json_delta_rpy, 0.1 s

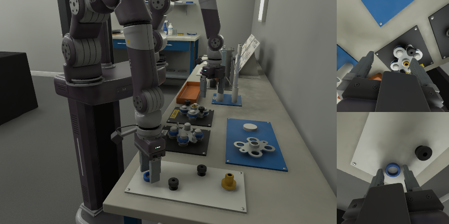R 387 -243 22, -1 0 -100, 92 -39 -1, 50. L 317 289 118, 0 0 -100, -39 -92 0, 94. Base. Camera 773 -695 447, -54 76 -37, 81 58 1

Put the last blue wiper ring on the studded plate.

{"right": {"position": {"x": 0.0, "y": 0.0, "z": -0.7}}}
